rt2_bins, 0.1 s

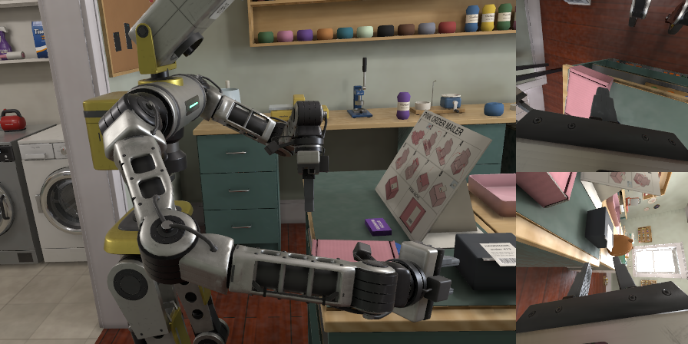R 609 -327 978, 69 66 -30, 19 23 95, 40. L 380 -86 1007, 0 -34 -94, 0 94 -34, 0. Base. Camera 385 -996 1375, -12 95 -30, 99 11 -5

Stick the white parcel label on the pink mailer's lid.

0 128 127 127 129 129 126 163 128 128 128 128 128 128 255 128 128 128
